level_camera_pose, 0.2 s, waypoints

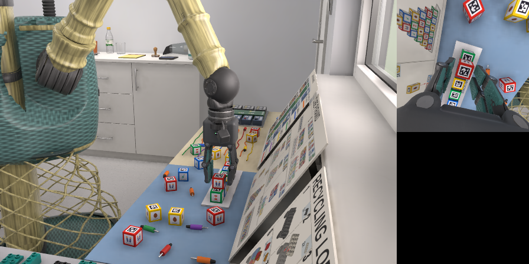R 55 401 933, 0 100 -1, -97 0 26, 44. Base. Camera 1168, 0 29 96, 100 0 0
R514600483500600499403500526044 B500500500

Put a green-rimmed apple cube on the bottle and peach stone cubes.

hold
